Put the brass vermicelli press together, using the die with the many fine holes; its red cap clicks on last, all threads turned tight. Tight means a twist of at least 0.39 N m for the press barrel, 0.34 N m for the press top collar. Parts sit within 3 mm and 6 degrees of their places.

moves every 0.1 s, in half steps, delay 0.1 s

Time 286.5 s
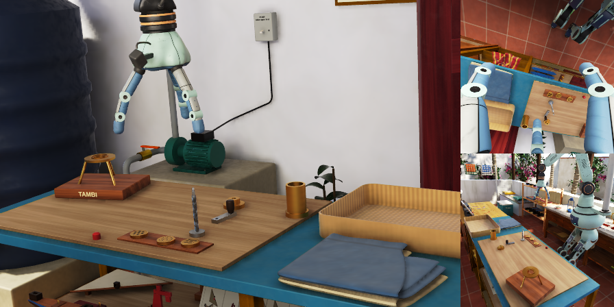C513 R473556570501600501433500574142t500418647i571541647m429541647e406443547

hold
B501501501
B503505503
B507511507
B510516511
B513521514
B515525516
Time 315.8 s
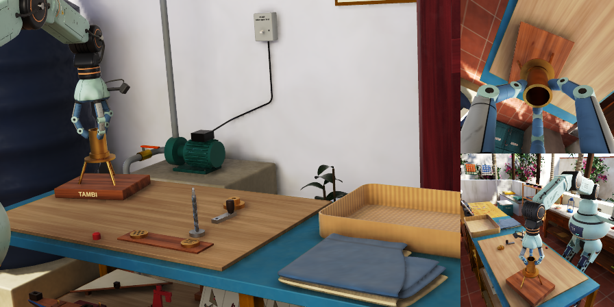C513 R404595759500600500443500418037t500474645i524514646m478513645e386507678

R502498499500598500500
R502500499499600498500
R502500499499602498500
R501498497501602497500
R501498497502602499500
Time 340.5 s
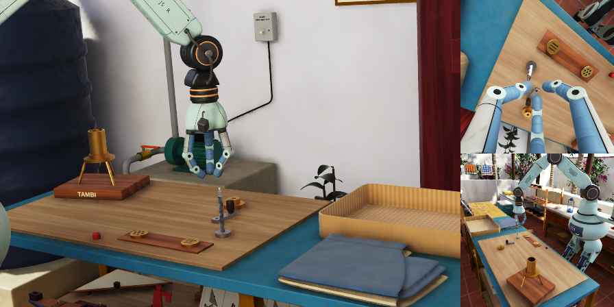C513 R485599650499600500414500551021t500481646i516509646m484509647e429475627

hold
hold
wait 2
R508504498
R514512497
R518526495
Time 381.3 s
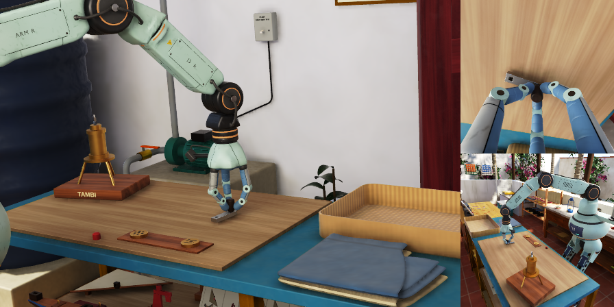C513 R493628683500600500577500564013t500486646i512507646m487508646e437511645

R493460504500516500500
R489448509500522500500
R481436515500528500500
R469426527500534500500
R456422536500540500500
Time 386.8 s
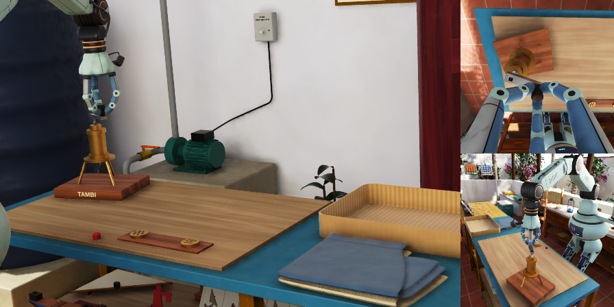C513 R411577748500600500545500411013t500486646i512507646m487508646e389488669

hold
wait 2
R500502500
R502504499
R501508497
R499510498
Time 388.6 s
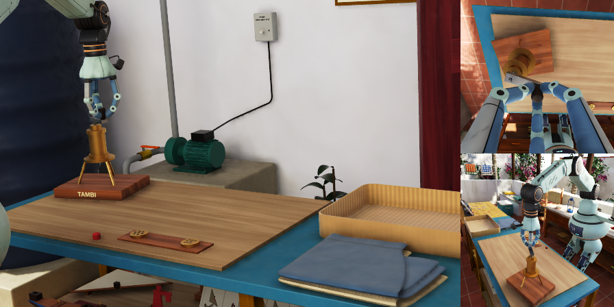C513 R411580749500600500547500412013t500486646i512507646m487507646e389489670

R508500507500476500500
R508500509500470500500
R509500511500468500500
R509500511500468500500
R508500514500466500500
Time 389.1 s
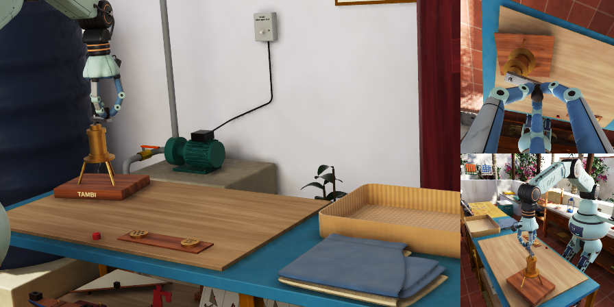C513 R414579751500600500569500428013t500486646i512507646m487507646e390492671

R507500512500466500500
R507500512501468502500
R505500513501468502500
R504500511500472500500
R503500510500480500500
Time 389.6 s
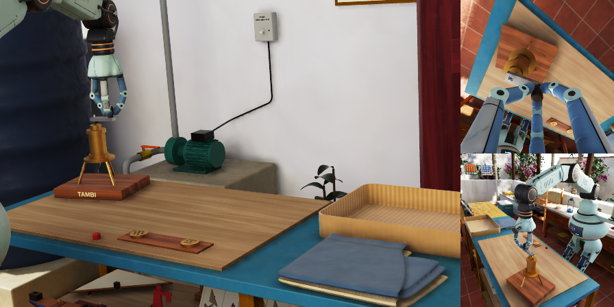C513 R415579755500600500588500453013t500486646i512507646m487507646e391498673

R501500506500486500500
R500500504500492500500
R499500503500496500500
R500500500
hold
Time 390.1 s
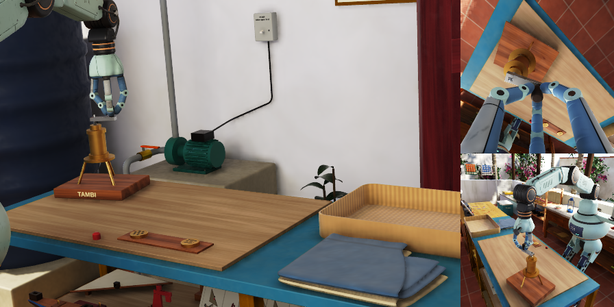C513 R416580756500600500592500461013t500486646i512507646m487507646e391501674

hold
R499500498500506500500
R499500494500512500500
R499500494500516500500
R499500494500514500500
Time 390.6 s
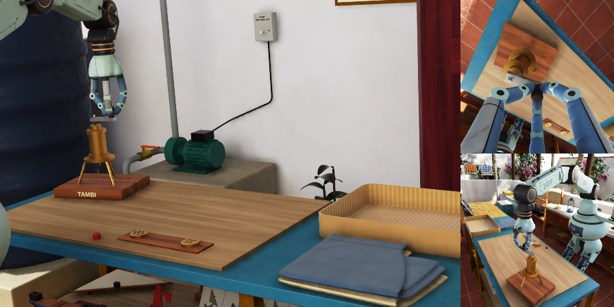C513 R415580755500600500590500456013t500486646i512507646m487507646e391500674

R498500497500508500500
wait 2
Rt500516492i479487486m522486485
Rt500505498i492495496m508495496
Rt500499500i501501500m499501500
Rt500497500i503502500m498502500
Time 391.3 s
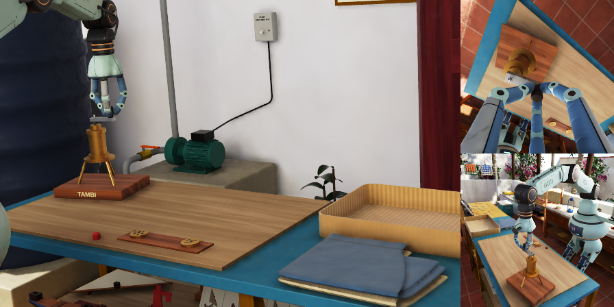C513 R415580755500600500587500451013t500486646i512507646m487507646e391499673

Rt500496500i504502500m496502500
Rt500493500i506503500m495503500
Rt500495500
Rm498501500
hold
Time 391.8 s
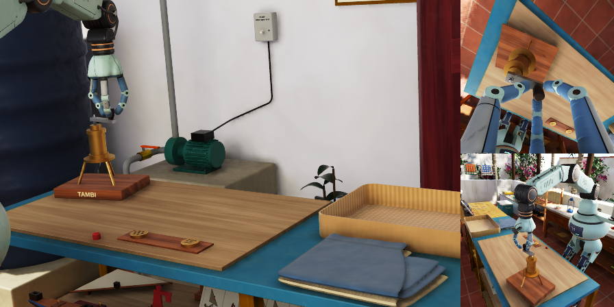C513 R415580755500600500587500451028t500478647i518511647m481511647e391499673

hold
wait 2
R500490500
R500480500
R500470500
R501466497
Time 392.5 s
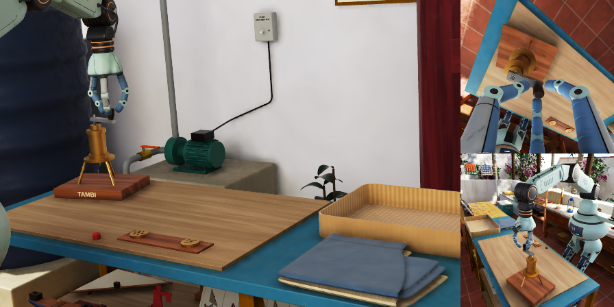C513 R415578755500600500587500451030t500478646i520511647m480511647e391498673

R498466485
R497470467
R499478441
R499490418
R500504403
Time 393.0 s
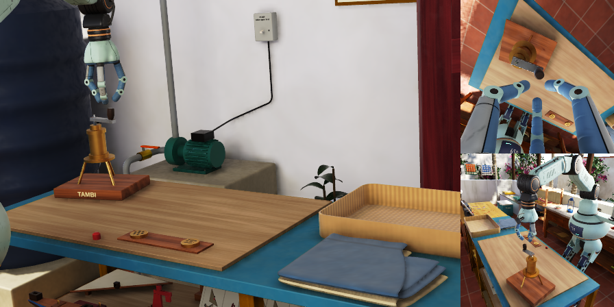C513 R415570747500600500587500451030t500477646i520511647m480511647e390485667

R501514396
R503522395
R502528393
R503532395
R503534395
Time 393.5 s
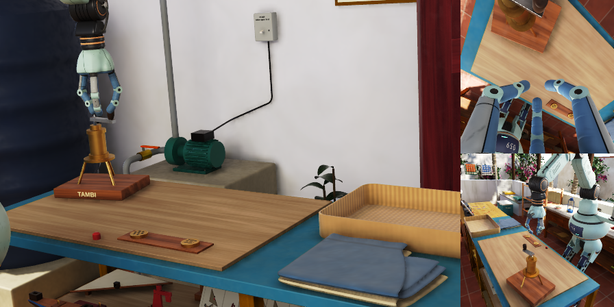C513 R415574720500600501587500451030t500477646i520511647m480511647e390465651

R503538400
R504542401
R505546403
R503550404
R504554406
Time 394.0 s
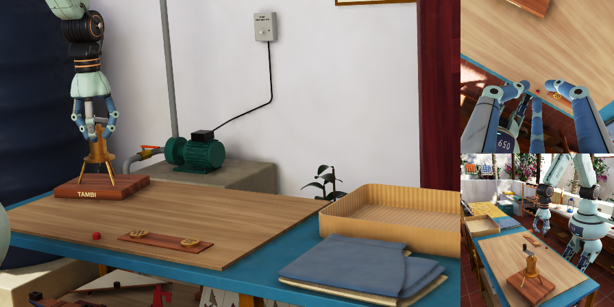C513 R417584695500600500587500451030t500477646i520511647m480511647e391457641

R503558408
R504566413
R502570423
R501578433
R501580444500500500500
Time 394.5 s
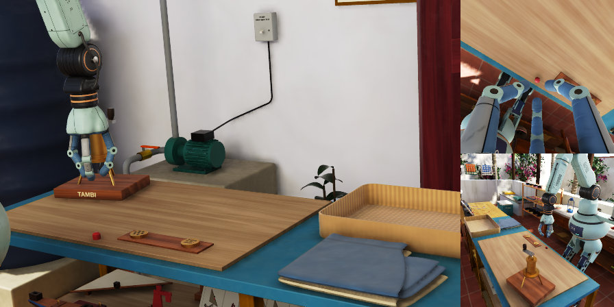C513 R418600670500600500587500451030t500477646i520511647m480511647e399460640

R502576462
R502564478
R501544490
R501526497
R500512500
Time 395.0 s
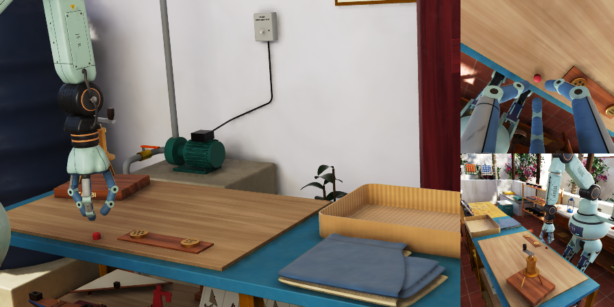C513 R418620659500600500587500451030t500477646i520511647m480511647e409473648

hold
R500500500
hold
hold
R500508500
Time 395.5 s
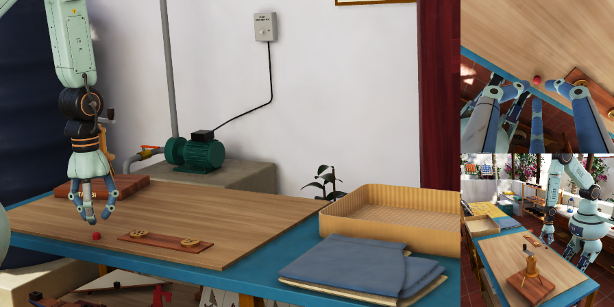C513 R418623659500600500587500451030t500477646i520511647m480511647e409474649

R500518500498500501500
R501528502
R500536500498500501500t500505500i495497500m505498500
R498532501498500501500
R498522501498500501500t500505500i495497500m505497500
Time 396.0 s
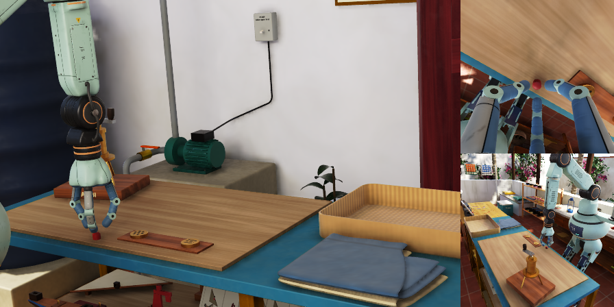C513 R418628659500600499587500451028t500479647i519511647m481511647e412480652

R500512500t500505500i495497500m505497500
Rt500505500i495497500m505497500
Rt500505500i495497500m505497500
Rt500501499i497498498m503498498
Rt500504497i493496495m507496495
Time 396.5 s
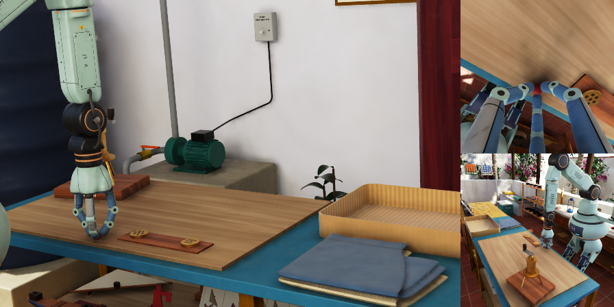C513 R418631659499600498587500451014t500485647i513508648m487508648e413482653

Rt500508496i489494493m511494493
Rt500509496i488494494m511494494
Rt500506497i493496496m507496496
R500498500t500504498i494496497m506497497
R500490500
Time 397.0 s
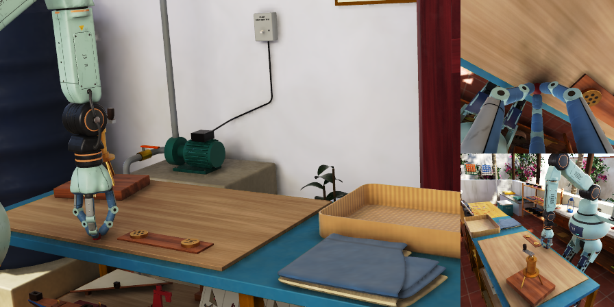C513 R418631659499600498587500451011t500487646i512507646m488507646e413482653

R498480501
R498460505
R498440513i493497497
R496422530499498498500
R493414545500496500500
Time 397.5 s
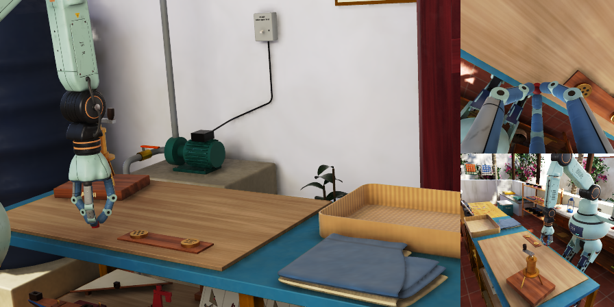C513 R418625660499600498587500451012t500486646i512506646m488507646e409475650

R491414560498496501500
R489420570
R487426579500498500500
R487430586500496500500
R487436590500496500500
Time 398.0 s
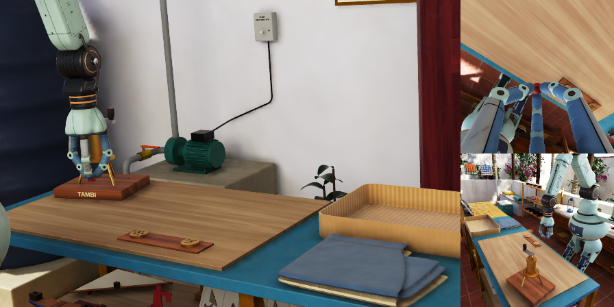C513 R415600677500600498589499454012t500486646i512507647m488507646e396461643

R486442593i493496496
R485448596501498502500
R485450598501496502500
R486454600500496500500
R486458600
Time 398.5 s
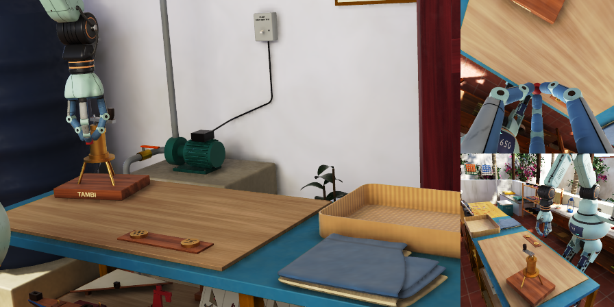C513 R411584703499600497590499457012t500486646i512507646m488507646e389460646

R485460603502498499500i494496497
R485464603503496501500
R485468603
R485472607500498500500
R487480606500496500500
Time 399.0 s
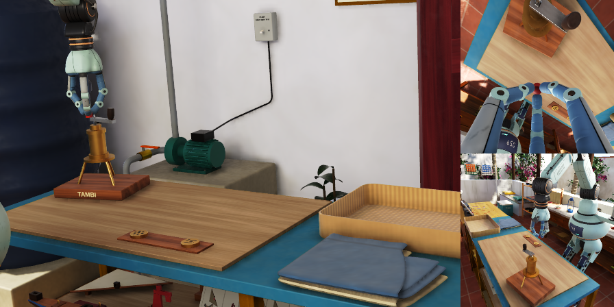C513 R406573730499600497591500459012t500486646i512506646m488507646e386470658

R488488605502496499500
R493502589
R496512569
R500516544503498501500
R501516522
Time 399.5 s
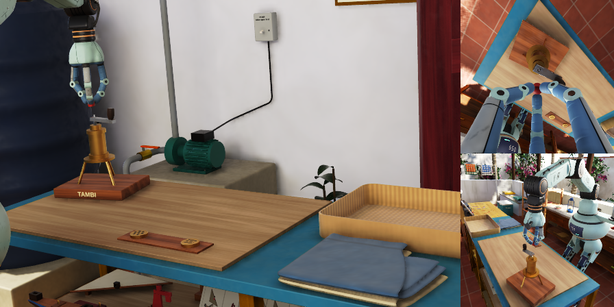C513 R404571755500600497592499461012t500486646i512506646m488507646e385495674

R503508510
R502502503
hold
Rt500505498
hold
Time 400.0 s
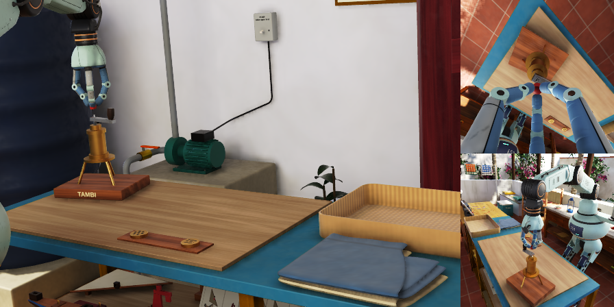C513 R404573758499600498593500462012t500486646i512506646m488507646e385500676

hold
hold
R499508503
R499518503
R499520503
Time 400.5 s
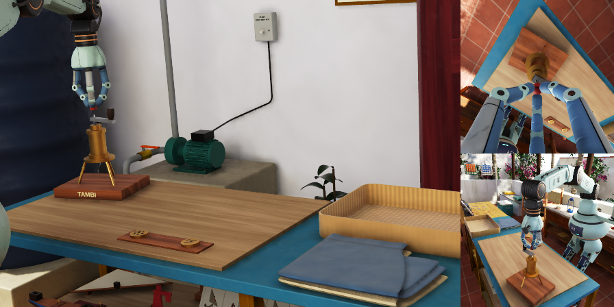C513 R404574759499600498593500462012t500486646i512506646m488507646e385501676

R501516502
R500514500
R500510500
hold
R500502500
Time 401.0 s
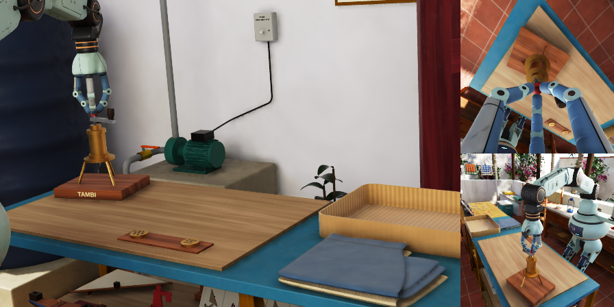C513 R404578759499600498593500462012t500486646i512506646m488507646e385503677

hold
hold
hold
R500504500i493497497
R500508500m505497498
R500510500
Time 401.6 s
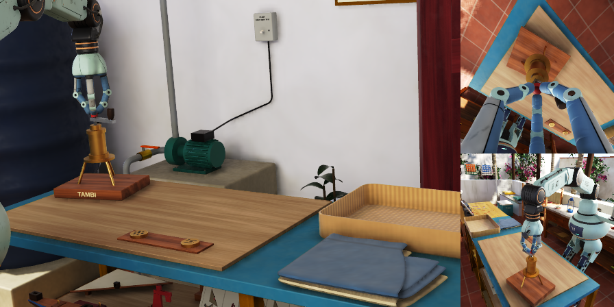C513 R404579759499600498593500462012t500486646i512507647m488507646e385503677

R500514500
R500518500
R500522500m506496497
R500524500t500506497i493495496m507496496
R500526500t500507497i492495496m509495496
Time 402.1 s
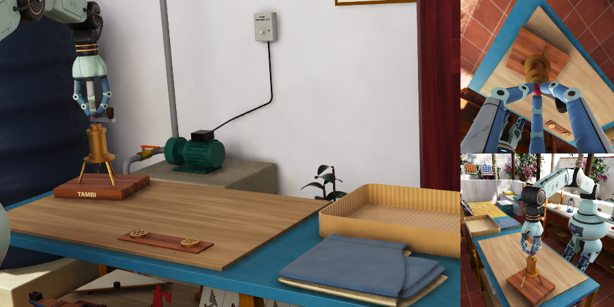C513 R404580759500600499593500462013t500486646i512507646m487507646e385503677

Ri490494495m511494495
Rt500508497i489493495m512493495
Rt500508496i488493494m513493494
Rt500509496i487492493m514492493
Rt500510495i486492492m515492492
Rt500511495i485491491m516491492
hold
R500516500t500512494i483490490m518490490
R500510500
R500502500t500514493i481489488m520489488
R500496500
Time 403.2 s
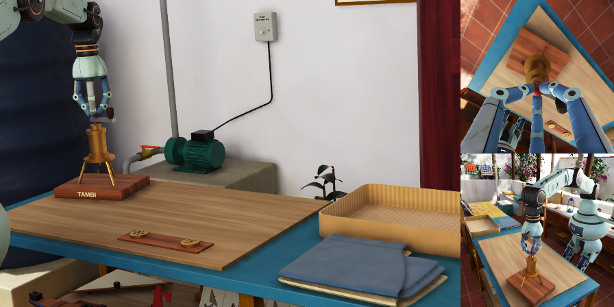C513 R404580759500600498592500462012t500486645i512507646m487507646e385504677

R500492500t500516492i479488486m521488487
R500488500t500512494i483491490m516491491
Rt500507497i489494494m511494495
Rt500503499i494497497m506497497
hold
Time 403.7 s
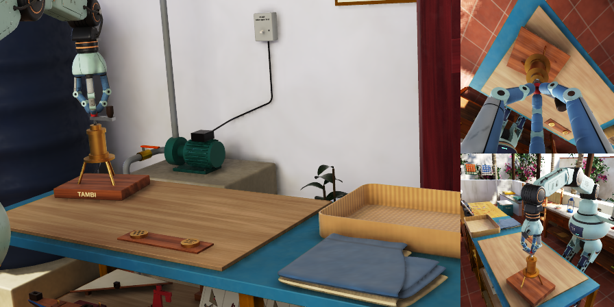C513 R404578759499600498593500462010t500487646i511506646m488507646e385503677

hold
hold
R500502500500498500500
R500504500500494500500
R500506500500492500500
R499506498500494500500
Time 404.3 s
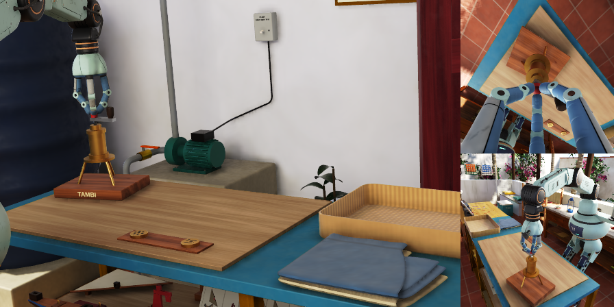C513 R404579759499600498594500465011t500487646i511506646m488507646e385503677

R499504498500496500500
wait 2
Rt500502499i497498498m503498498
R500502500t500499500i500499500m501500500
Rt500498500i502501500m498501500
Rt500496500i503502500m496502500
Rt500495500i505503500m495503500
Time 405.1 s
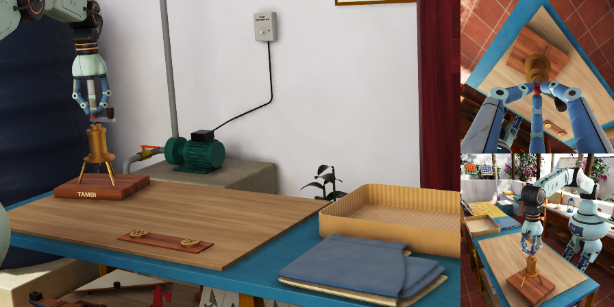C513 R404579759500600498594500467014t500485646i513507647m487507646e385503677

Rt500494500
Rt500497500
hold
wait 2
R500494500
R500486500
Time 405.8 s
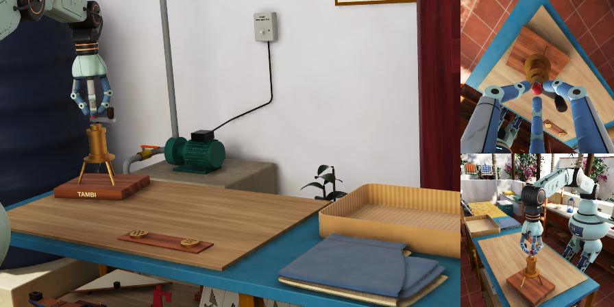C513 R404579759500600498594500467025t500479646i518510647m482510646e385503677

R500470500
R499450498
R497436486
R493430467
R491432457
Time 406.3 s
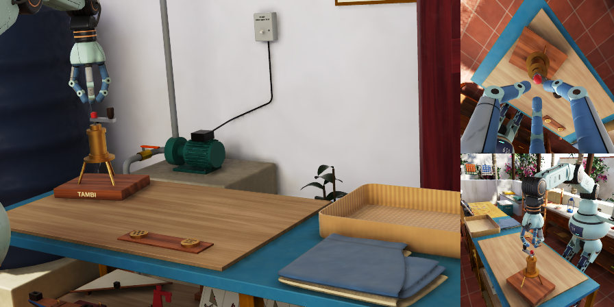C513 R403569758500600498594500467025t500479646i518510647m482510646e385497675

R489440453
R492456461
R495472475
R498486488
hold
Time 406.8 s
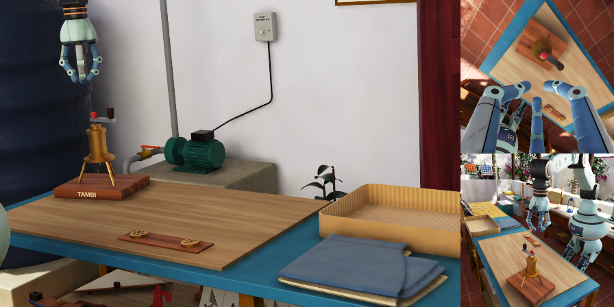C513 R401555747500600498594500467025t500479646i518510647m482510646e383478665

R499500498
hold
hold
hold
hold
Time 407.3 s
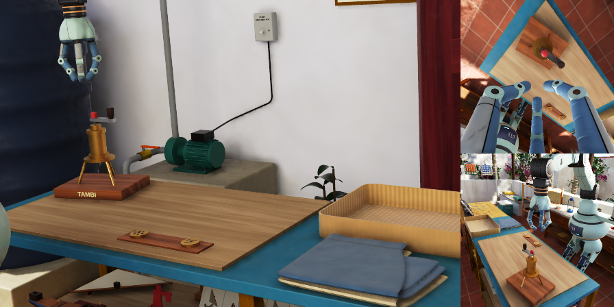C513 R401555747500600498594500467025t500479646i518510647m482510646e383478664

hold
hold
hold
hold
hold
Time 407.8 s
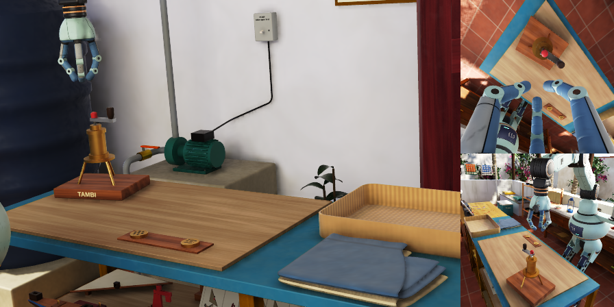C513 R401555747500600498594500467025t500479646i518510647m482510646e383478664

done
